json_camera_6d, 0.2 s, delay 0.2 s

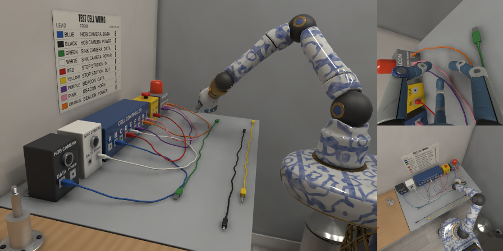R 57 -83 1367, -31 34 88, 15 94 -31, 39, tips 0 -27 146, 24 14 146, -24 14 146. Base. Camera 433, 7 -95 -32
{"arm": {"position": [0.057, -0.083, 1.367], "rotation": [0.937, -0.039, 0.348, 0.154, 0.938, -0.310], "gripper": 0.039, "thumb": [0.000, -0.027, 0.146], "index": [0.024, 0.014, 0.146], "middle": [-0.024, 0.014, 0.146]}, "base": [0.000, 0.000, 0.000]}

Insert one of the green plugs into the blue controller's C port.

{"arm": {"position": [0.125, -0.074, 1.393], "rotation": [0.993, 0.086, -0.075, -0.108, 0.921, -0.375], "gripper": 0.039, "thumb": [0.000, -0.027, 0.146], "index": [0.025, 0.014, 0.146], "middle": [-0.024, 0.014, 0.146]}, "base": [0.000, 0.000, 0.000]}
